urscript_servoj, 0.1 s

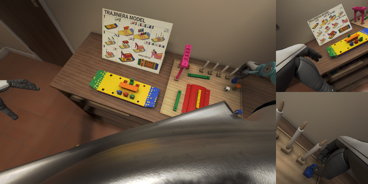R joints -8 57 6 52 66 -27 1, 311 -731 71, 4 -3 -100, 78 -62 5, 20, tips 15 29 124, 21 64 125, 4 65 125. L joints 2 53 8 112 83 -77 -12, 375 327 263, -16 -25 -96, -84 54 0, 96, tips 15 12 123, 21 -106 124, 4 -106 125. Torso joints 464. Base. Head -17 63. Camera 87 -19 681, 43 -13 -89, -30 -96 0
servoj([-0.1438, 0.9986, 0.1080, 0.9032, 1.1472, -0.4653, 0.0195]) # right
rq_move(202) # right
set_thumb([0.015, 0.029, 0.124]) # right
set_index([0.021, 0.064, 0.125]) # right
set_middle([0.004, 0.065, 0.125]) # right
servoj([0.0265, 0.9319, 0.1446, 1.9632, 1.4448, -1.3492, -0.2024]) # left
rq_move(0) # left
set_thumb([0.015, 0.012, 0.123]) # left
set_index([0.021, -0.106, 0.124]) # left
set_middle([0.004, -0.106, 0.125]) # left
set_torso([0.464])
set_base([0.000, 0.000, 0.0000])
set_head([-0.3005, 1.0991])

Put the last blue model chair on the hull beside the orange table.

servoj([-0.0803, 0.9675, 0.0802, 0.8276, 1.1833, -0.4450, -0.0686]) # right
rq_move(199) # right
set_middle([0.005, 0.065, 0.125]) # right
set_base([0.000, 0.000, -0.0001])
set_head([-0.2985, 1.0964])
